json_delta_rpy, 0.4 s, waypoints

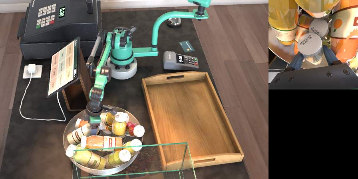R 458 -142 141, 1 -15 -99, 99 14 -1, 49. Camera 1236 -85 1147, -69 8 -72, 10 100 2

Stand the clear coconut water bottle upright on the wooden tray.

{"arm": {"position": {"x": -4.7, "y": 4.0, "z": 18.0}, "rotation": {"roll": -0.1, "pitch": 0.2, "yaw": 0.0}, "grip": 0.52}}
